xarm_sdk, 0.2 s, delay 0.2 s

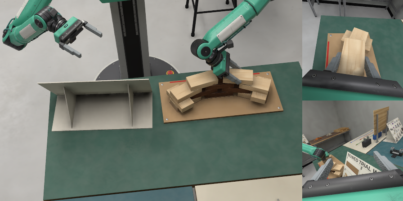R 507 -163 370, 66 73 -15, 74 -67 -4, 110. L 533 413 115, 19 72 -67, 97 -26 0, 59. Base. Camera 1701 -15 1516, -62 3 -79, 12 99 -5
right.set_servo_cartesian([506.8, -163.2, 369.7, -166.4, -81.4, 34.2])
right.set_gripper_position(850)
left.set_servo_cartesian([532.6, 413.2, 115.4, 180.0, -48.2, 75.2])
left.set_gripper_position(460)
base.move(0.0, 0.0, 0.0)

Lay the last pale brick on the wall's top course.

right.set_servo_cartesian([506.6, -163.3, 369.7, -166.6, -81.4, 34.4])
left.set_servo_cartesian([532.3, 413.1, 111.7, 180.1, -48.1, 75.1])
left.set_gripper_position(591)
base.move(-0.2, 0.1, 0.0)
